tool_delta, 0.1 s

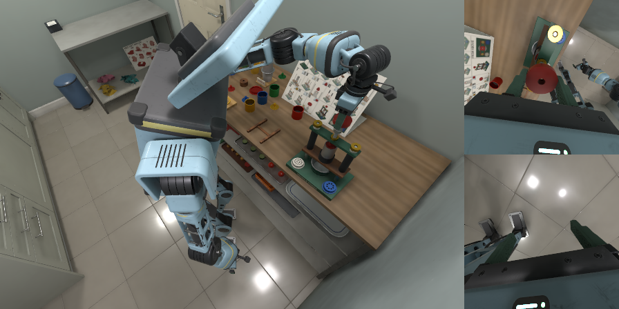R -97 1323 254, 0 100 0, -5 0 -100, 110. L 326 544 527, 0 100 1, -66 0 -75, 55. Base. Camera 1716, -6 80 60, 100 8 0

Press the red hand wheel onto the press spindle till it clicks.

R500500500 L500500502500500500491 B500500500
